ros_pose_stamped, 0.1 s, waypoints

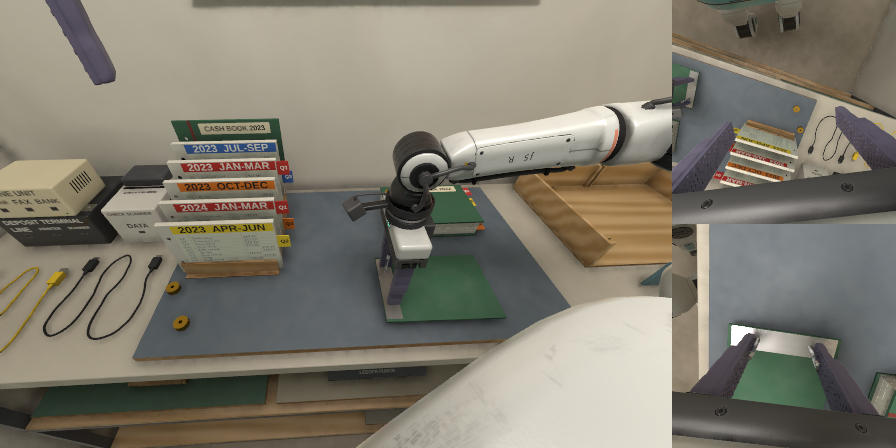R 349 -282 59, 0 1 -100, 89 -46 0, 75. L 368 62 457, 0 0 -100, 0 100 0, 128. Base. Head -30 43. Camera 142 -42 492, 63 -36 -69, -50 -87 0
right_pose: {position: {x: 0.3492, y: -0.2820, z: 0.0587}, orientation: {x: -0.854, y: -0.521, z: -0.001, w: 0.003}}
right_gripper: {position: 0.0753}
left_pose: {position: {x: 0.3678, y: 0.0625, z: 0.4570}, orientation: {x: -0.001, y: 1.000, z: -0.001, w: 0.000}}
left_gripper: {position: 0.1280}
base: {forward: 0.0000, left: 0.0000, turn_left: 0.000}
head: {pan: -0.520, tilt: 0.758}

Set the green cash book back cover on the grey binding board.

right_pose: {position: {x: 0.3563, y: -0.2595, z: 0.0737}, orientation: {x: -0.853, y: -0.521, z: 0.003, w: 0.001}}
right_gripper: {position: 0.0653}
left_pose: {position: {x: 0.3673, y: 0.0636, z: 0.4571}, orientation: {x: -0.001, y: 1.000, z: -0.001, w: 0.000}}
base: {forward: 0.0000, left: 0.0000, turn_left: 0.001}
head: {pan: -0.502, tilt: 0.749}
